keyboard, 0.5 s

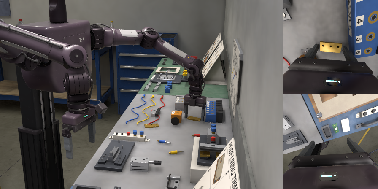R -193 482 959, 0 100 0, -43 0 -90, 110. L 280 680 1691, 0 100 0, 87 0 -49, 83. Base. Camera 694, 0 31 95, 100 1 0

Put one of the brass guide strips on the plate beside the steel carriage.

L> x22
